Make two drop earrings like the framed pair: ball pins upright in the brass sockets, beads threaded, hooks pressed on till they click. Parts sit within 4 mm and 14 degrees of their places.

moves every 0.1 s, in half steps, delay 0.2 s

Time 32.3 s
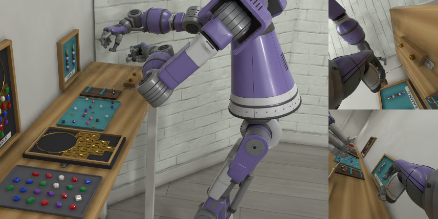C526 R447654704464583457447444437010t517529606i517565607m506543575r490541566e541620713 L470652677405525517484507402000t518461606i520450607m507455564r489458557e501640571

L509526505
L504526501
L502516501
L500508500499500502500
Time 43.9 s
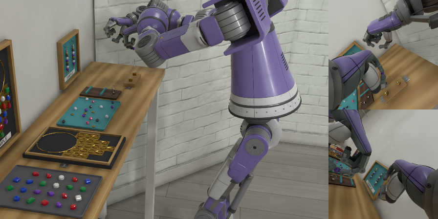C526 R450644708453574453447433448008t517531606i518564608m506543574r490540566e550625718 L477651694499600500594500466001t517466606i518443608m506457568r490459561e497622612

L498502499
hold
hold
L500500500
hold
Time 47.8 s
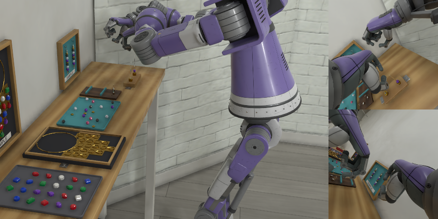C526 R450644708453574452447433448008t517531606i518564608m506543574r490540566e550625718 L475651691499600500593501464008t518469606i518436608m506457574r490460566e493618609

L446506408500514500500
L446516406500518500500
L450524407500520500500e493498390
L450526407500522500500
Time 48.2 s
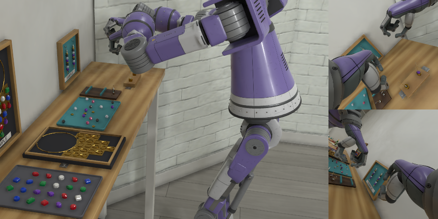C526 R450644708453574453447433448008t517531606i518564608m506543574r490540566e550625718 L464650672499600500589501455008t518469606i518436608m506457574r490460566e487619589

L450528407500522497500
L451528409500522497500
L449526408500522500500
L450528407500522500500
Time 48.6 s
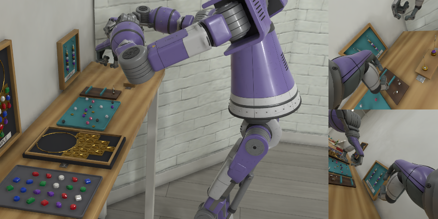C526 R450644708453574453447433448008t517531606i518564608m506543574r490540566e550625718 L453656652500600500581500441008t518469606i518436608m506457574r490460566e487618566

L449528405500520500500
L449526408500520500500e518478434
L450526407500522500500e517476442
L452526411500522500500
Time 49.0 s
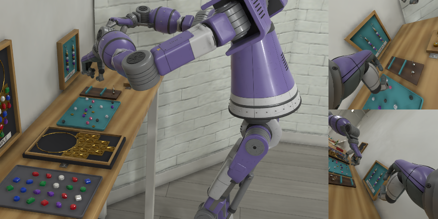C526 R450644708453574452447433448008t517531606i518564608m506543574r490540566e550625718 L442662632500600500571500429008t518469606i518436608m506457574r490460566e491616548

L453530425500518500500
L459534443500516500500
L466536469
L473534488
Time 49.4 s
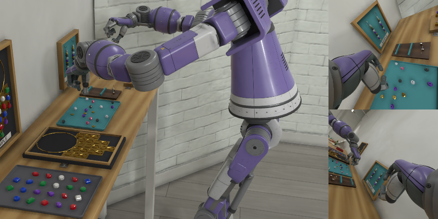C526 R450644708453574453447433448008t517531606i518564608m506543574r490540566e550625718 L432668615500600501560501420008t518469606i518436608m506457574r490460566e494612539

L486522501
L496510502
hold
R500500500
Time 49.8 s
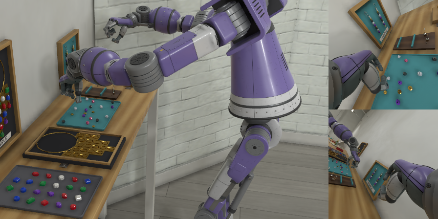C526 R450644708453574453447433448008t517531606i518564608m506543574r490540566e550626718 L428673613500600501558500418008t518469606i518436608m506457574r490460566e493614541

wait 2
L500518500505500504500
L501536498508500506500
L503542497506500505500
L500534500
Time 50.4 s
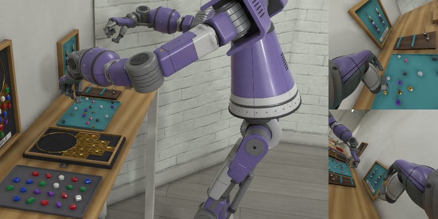C526 R450644708453574453447433448008t517531606i518564608m506543574r490540566e550625718 L428675613499600502558502418008t518469606i518436608m506457574r490460566e494615541

L499524502
L502518501
hold
hold
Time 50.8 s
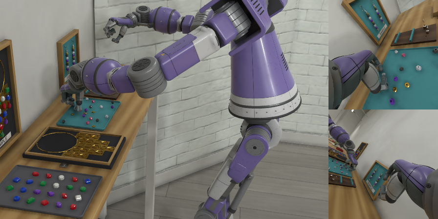C526 R450644708453574453447433448008t517531606i518564608m506543574r490540566e550625718 L428682612497600504558505418008t518469606i518436608m506457574r490460566e495619542

L500504500
hold
hold
hold
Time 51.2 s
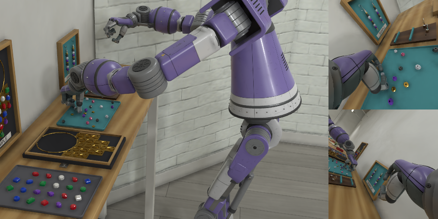C526 R450644708453574453447433448008t517531606i518564608m506543574r490540566e550625718 L428683613496600505558506419008t518469606i518437607m506457574r490460566e496619542

hold
hold
Li499499501
Lt500497500i500502501
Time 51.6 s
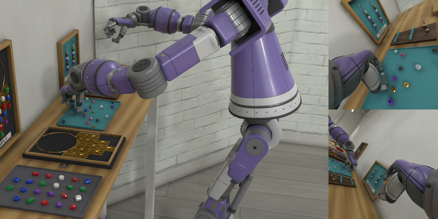C526 R450644708453574453447433448008t517531606i518564608m506543574r490540566e550625718 L428683613496600505558506419007t518469606i518437607m506457574r490460566e496619542

Lt500495501i500504501
Lt500496500
Lt500497500i501505500
Li501505500
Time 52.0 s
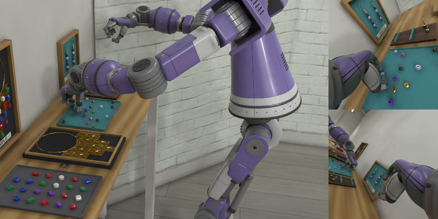C526 R450644708453574453447433448008t517531606i518564608m506543574r490540566e550625718 L428683613496600505558506419005t518467606i518439608m506457574r490460566e495619542

Lt500503500i500501500
Lt500501499i500502499m500500499r500500499
Li500501498m500500497r500500497
L503500497t500498499i500503499
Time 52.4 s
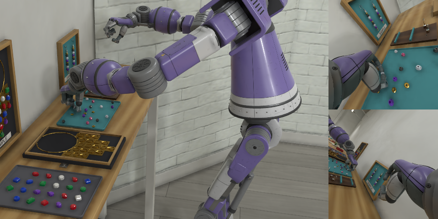C526 R450644708453574453447433448008t517531606i518564608m506543574r490540566e550625718 L428682613496600505558506419002t518465607i518441609m506457574r490460566e495619542

L501486498m500500497r500500497
L505468507m500500497r500499498
L515458528500494500500t500498499r500499498
L530460551498486499500i500502499
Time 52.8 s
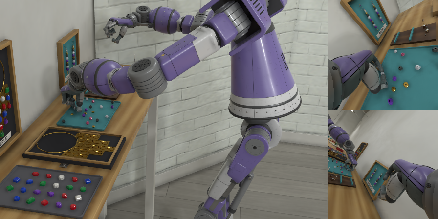C526 R450644708453574452447433448008t517531606i518564608m506543574r490540566e550626718 L428682612497600504558505419002t518466606i518443608m506457571r490460563e495619541

L544460573500482497500
L549458585500480497500t500498500e487502528
L554458592498478499500e483506543
L554458592498476499500
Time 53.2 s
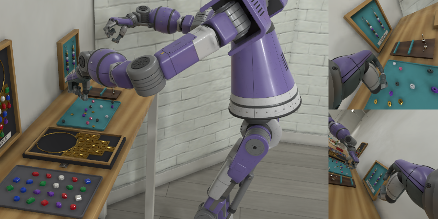C526 R450644708453574453447433448008t517531606i518564608m506543574r490540566e550625718 L434673622497600504564505423001t518466606i518443608m507457569r490459561e494617542

L555460590500476497500
L552458590500476497500
L554458592498476499500
L554458592498478499500
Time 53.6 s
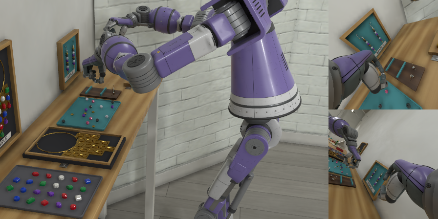C526 R450644708453574453447433448008t517531606i518564608m506543574r490540566e550625718 L445664641498600503576504435000t517465606i518443608m507457569r490459561e491620553

L555460590498478499500e486498601
L555460593498478499500e490492609
L554462592498478499500e497490612
L555470590498480499500e509490611
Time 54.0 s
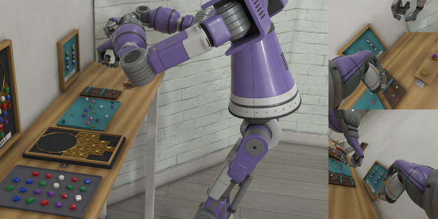C526 R450644708453574453447433448008t517531606i518564608m506543574r490540566e550625718 L457656660498600502586502449000t517465606i518443608m507457569r490459561e488621572

L555480593498486499500e518490609
L557494594498490499500e525492604
L550504583500492500500e529494590
L542508569500494500500
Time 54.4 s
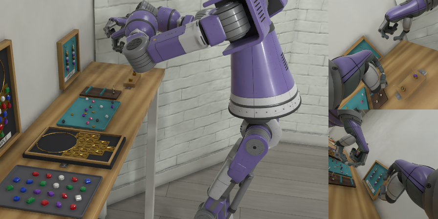C526 R450643708453574453447433448008t517531606i518564608m506543574r490540566e550625718 L470649682499600500593501462000t517465606i518443608m507457569r490459561e490619602

L525516545
L510526519e507500514
L502518504e498498499
Le497498497
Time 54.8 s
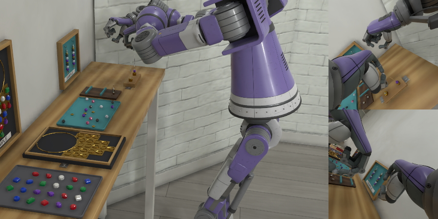C526 R450643708453574453447433448008t517531606i518564608m506543574r490540566e550625718 L477651694500600500594500466000t517465606i518443608m507457569r490459561e495618612

hold
hold
L500500500
hold
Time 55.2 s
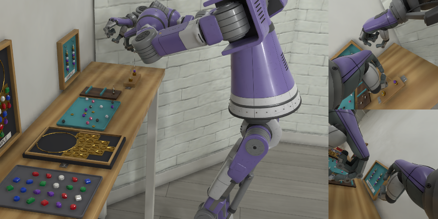C526 R450644708453574453447433448008t517531606i518564608m506543574r490540566e550625718 L477653695500600500594500466000t517465606i518443608m507457569r490459561e495618612

hold
L502506501
L502512501
L502516501
L499520502
L499536502
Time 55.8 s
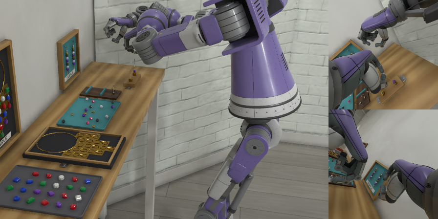C526 R450644708453574453447433448008t517531606i518564608m506543574r490540566e550625718 L478655695500600500594500466000t517465606i518443608m507457569r490459561e495619612

L500552500
L501560498
L501556498
L500536500t500497498
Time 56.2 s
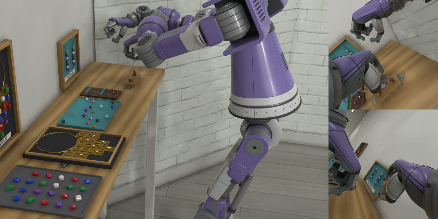C526 R450644708453574453447433448008t517531606i518564608m506543574r490540566e550625718 L477665695500600500594500466000t517465606i518443608m507457569r490459561e497623611

L500512500
hold
hold
L500500500
